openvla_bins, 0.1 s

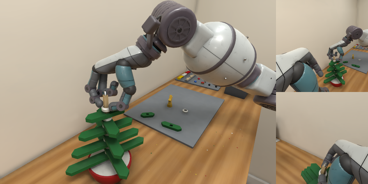R -81 42 410, -20 97 10, -87 -22 43, 8, tips 24 36 133, 27 75 136, 9 55 83. L -116 63 100, 29 63 72, 37 62 -69, 19, tips 22 -30 153, 23 -85 154, 9 -55 93. Base. Camera 426, 2 -90 -43

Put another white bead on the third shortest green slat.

128 129 128 128 128 128 10 128 128 128 128 128 128 128 128 128 128 128 128 128 128 128 41 128 128 128 128 128 128 128 128 128 128 128 128
